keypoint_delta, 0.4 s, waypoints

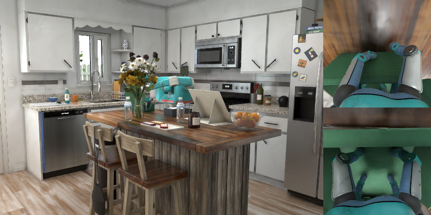R -242 394 3085, 0 100 0, 100 0 -8, 80, tips 0 -47 123, 47 0 123, 0 47 123, -47 0 123. L -148 377 2946, -1 100 1, -11 0 -99, 77, tips 0 44 123, 11 0 124, 0 -46 123, -43 0 123. Base. Camera 1340, 0 12 99, 100 0 0

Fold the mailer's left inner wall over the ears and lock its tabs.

R501505501493499502502501501t500500500i502500500m500502501r499500500 L500501500507499575491500423t500463487i460500458m500552477r551500475 B500500500
